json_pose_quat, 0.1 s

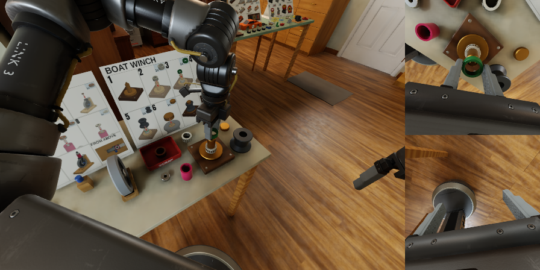R 392 -324 939, 0 0 -100, 0 -100 0, 110. L 476 105 907, 0 0 -100, 97 -24 0, 38. Base. Head 18 48. Camera 126 24 1287, 64 21 -74, 31 -95 0
{"right": {"position": [0.392, -0.324, 0.939], "rotation": [0.000, 1.000, 0.000, -0.001], "gripper": 0.110}, "left": {"position": [0.476, 0.105, 0.907], "rotation": [0.001, -0.788, -0.616, 0.001], "gripper": 0.038}, "base": [0.000, 0.000, 0.000], "head": [0.314, 0.838]}

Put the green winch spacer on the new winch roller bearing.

{"left": {"position": [0.476, 0.105, 0.904], "rotation": [0.001, -0.788, -0.616, 0.000], "gripper": 0.000}, "head": [0.312, 0.838]}
